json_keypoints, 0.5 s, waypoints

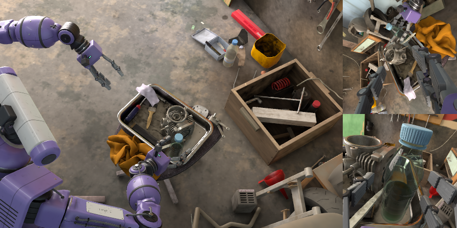R 800 -81 450, 92 27 -30, 28 -96 0, 100. L 643 220 694, 43 -62 -65, -84 -2 -53, 60. Camera 251 -699 2062, 32 41 -85, 86 -50 9
{"right": {"points": [689.9, -112.9, 486.0, 783.1, -23.3, 450.4, 816.5, -138.4, 450.1]}, "left": {"points": [591.5, 294.6, 772.8, 609.7, 219.3, 672.9, 677.0, 221.2, 715.5]}}

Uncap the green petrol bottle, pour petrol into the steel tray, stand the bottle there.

{"right": {"points": [689.8, -113.0, 486.4, 791.4, -52.3, 450.6, 808.1, -109.9, 450.5]}, "left": {"points": [591.6, 294.1, 773.6, 628.5, 242.0, 664.5, 657.9, 198.3, 724.3]}}
